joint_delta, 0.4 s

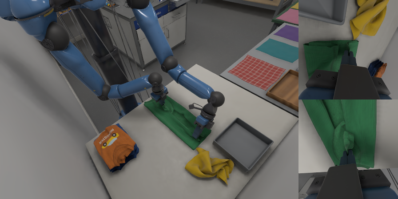R joints -49 5 105 4 -106 51, 327 93 46, -1 9 -100, 0 -100 -9, 5. L joints 0 28 63 36 -86 1, 615 81 36, 7 -59 -80, 1 -81 59, 4. Torso joints 691. Base. Camera 790 -222 796, -56 28 -78, 61 78 -16

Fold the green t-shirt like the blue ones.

R493505478491510503501 L509501474520516476502 B500500500
